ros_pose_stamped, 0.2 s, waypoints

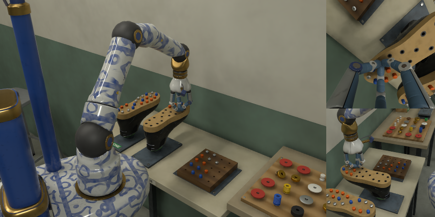R 499 285 174, 0 0 -100, -65 76 0, 1, tips 0 -7 143, 8 5 144, -8 5 144. Base. Camera -112 -859 862, 37 80 -47, 90 -43 -2
pose: {position: {x: 0.4987, y: 0.2848, z: 0.1737}, orientation: {x: 0.345, y: -0.939, z: 0.000, w: 0.001}}
gripper: {position: 0.0014}
thumb: {thumb_x: 0.0000, thumb_y: -0.0071, thumb_z: 0.1430}
index: {index_x: 0.0084, index_y: 0.0049, index_z: 0.1442}
middle: {middle_x: -0.0078, middle_y: 0.0048, middle_z: 0.1439}
base: {forward: 0.0000, left: 0.0000, turn_left: 0.000}

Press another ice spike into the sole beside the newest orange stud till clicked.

pose: {position: {x: 0.4987, y: 0.2850, z: 0.1739}, orientation: {x: 0.345, y: -0.939, z: 0.002, w: 0.004}}
gripper: {position: 0.0000}
thumb: {thumb_x: 0.0000, thumb_y: -0.0066, thumb_z: 0.1425}
index: {index_x: 0.0090, index_y: 0.0049, index_z: 0.1447}
middle: {middle_x: -0.0083, middle_y: 0.0048, middle_z: 0.1444}
